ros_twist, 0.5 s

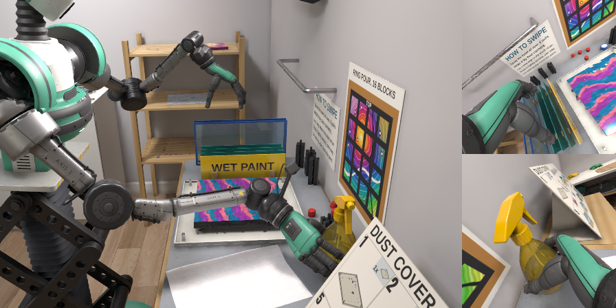R 710 -263 91, 86 1 -51, 0 -100 -2, 79, tips 16 -2 125, 21 91 127, 4 92 126, -13 94 121, -28 91 108. L 477 282 275, -5 -6 -100, -100 -3 5, 95, tips 15 8 124, 21 -101 125, 4 -102 125, -12 -102 122, -28 -102 104. Base. Camera 443 -943 613, 4 92 -39, 100 -5 -2

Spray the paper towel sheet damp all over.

right_twist: {linear: {x: -0.185, y: 0.022, z: 0.052}, angular: {x: 0.56, y: 0.35, z: 0.59}}
right_gripper: {position: 0.064}
right_thumb: {thumb_x: 0.000, thumb_y: 0.000, thumb_z: 0.000}
right_index: {index_x: 0.000, index_y: 0.000, index_z: 0.000}
right_middle: {middle_x: 0.000, middle_y: 0.000, middle_z: 0.000}
right_ring: {ring_x: 0.000, ring_y: 0.000, ring_z: 0.000}
right_little: {little_x: 0.000, little_y: 0.000, little_z: 0.000}
left_twist: {linear: {x: 0.004, y: -0.228, z: -0.037}, angular: {x: -0.54, y: 0.49, z: 0.31}}
left_gripper: {position: 0.077}
left_thumb: {thumb_x: 0.000, thumb_y: -0.029, thumb_z: 0.002}
left_index: {index_x: 0.000, index_y: 0.017, index_z: 0.002}
left_middle: {middle_x: 0.000, middle_y: 0.009, middle_z: 0.000}
left_ring: {ring_x: 0.000, ring_y: 0.008, ring_z: 0.000}
left_little: {little_x: 0.000, little_y: 0.006, little_z: 0.003}
cmd_vel: {linear: {x: 0.000, y: 0.000}, angular: {z: 0.000}}
